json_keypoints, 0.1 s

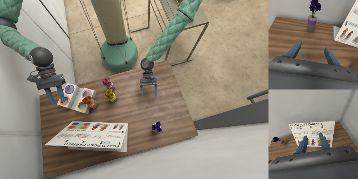R 970 -151 421, 81 8 -58, 10 -99 0, 39. L 904 305 121, 84 -2 -54, -2 -100 0, 80. Base. Camera 1168 248 1059, -32 -4 -95, 9 99 -7
{"right": {"points": [872.8, -161.2, 490.2, 967.5, -121.9, 421.2, 973.4, -180.7, 421.1]}, "left": {"points": [803.5, 307.2, 186.1, 903.2, 254.6, 121.3, 905.6, 354.5, 121.1]}, "base": [0.0, 0.0, 0.000]}

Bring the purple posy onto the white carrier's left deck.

{"right": {"points": [872.9, -161.4, 490.2, 967.6, -122.0, 421.2, 973.5, -180.8, 421.1]}, "left": {"points": [851.4, 320.5, 186.3, 953.8, 272.3, 122.3, 951.9, 372.3, 122.0]}, "base": [0.1, 0.0, 0.000]}
